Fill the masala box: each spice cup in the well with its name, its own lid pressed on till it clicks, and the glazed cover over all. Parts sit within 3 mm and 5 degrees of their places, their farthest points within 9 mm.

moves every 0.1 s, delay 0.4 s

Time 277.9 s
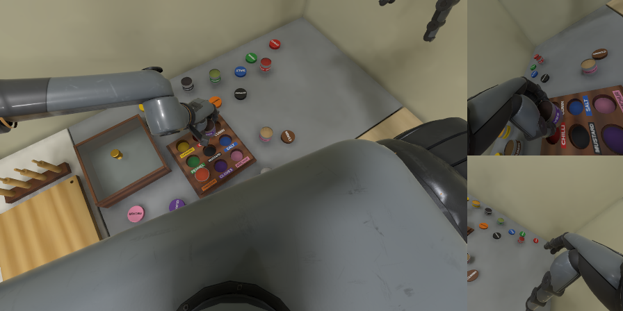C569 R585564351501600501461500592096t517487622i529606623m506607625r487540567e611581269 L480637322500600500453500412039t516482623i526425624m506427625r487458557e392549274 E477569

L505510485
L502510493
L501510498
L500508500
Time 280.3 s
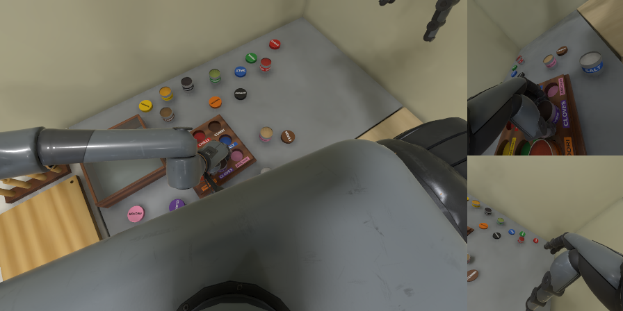C569 R585564351501600501461500592096t517487622i529606623m506607625r487540567e610581269 L488654302500600501448501414039t516482623i526426624m506427624r486457556e395565272 E477569

Lt500501500i500499500m500499500
L500499500
L499491501t500501500i500499500m500499500
L497482503t500501500i500498500m500498500
L491473509500498500500t500505500i500495500m500494500r500500501
L483469517500496500500t500507500i501494500m500492500r500501505
L474475525500494500500t500505500m500493500r500503506
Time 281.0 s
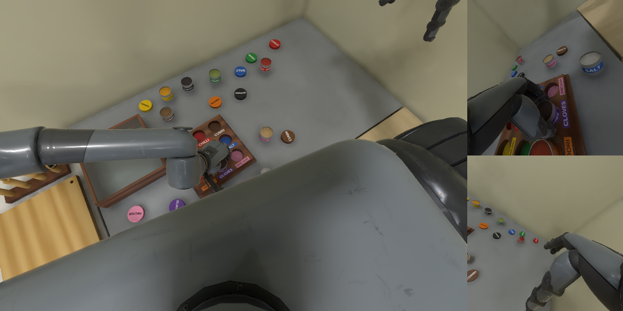C569 R585564351501600501461500592096t517487622i529606623m506607625r487540567e610581269 L488652302500600501448501414043t516484623i526424624m506426624r486457556e394563272 E477569

L467485532500492500500i500497500r500502507
L464493535500490500500t501500500r500501505
L463497536500490500500r500500504
L463499536500490500500
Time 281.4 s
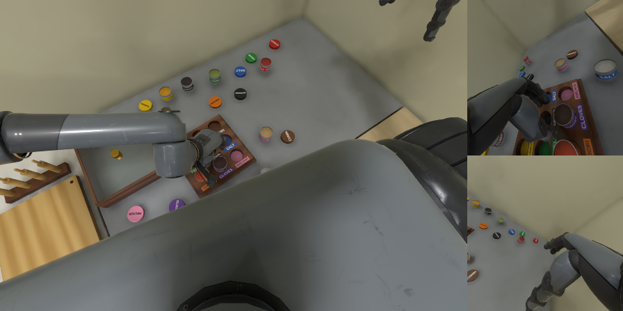C569 R585564351501600501461500592096t517487622i529606623m506607625r487540567e610581269 L481641309500600501453501412055t516490623i527419624m506418625r487459560e390553271 E477569

L463500536500489500500
L463500535500489500500r500500501
L463500536500490500500
L463500536500491500500
